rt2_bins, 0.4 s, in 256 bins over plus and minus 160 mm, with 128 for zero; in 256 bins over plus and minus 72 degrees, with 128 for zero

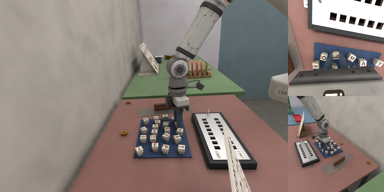R 600 -140 35, 0 0 -100, 16 99 0, 20. Base. Camera 894 394 397, -27 -89 -37, -94 32 -9

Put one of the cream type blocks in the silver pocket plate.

0 128 128 142 128 128 128 254 128 128 128
